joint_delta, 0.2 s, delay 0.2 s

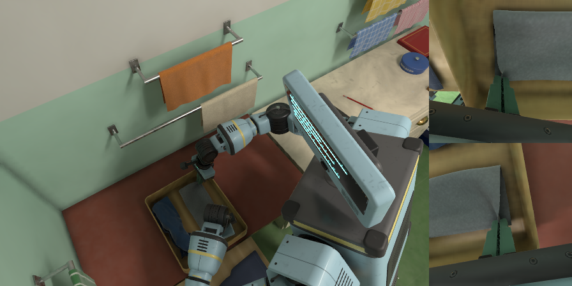R joints 94 4 -87 65 75 -71 -5, 559 53 37, 8 21 -97, 92 -40 -1, 2. L joints 71 49 -70 125 -108 85 124, 342 158 37, -12 -21 -97, 80 -59 3, 2. Torso joints 444. Base. Camera 142 491 1220, 33 -45 -83, -83 -56 -3

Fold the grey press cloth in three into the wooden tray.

R501498500498500497502510 L500501500500500499500510 B500500500
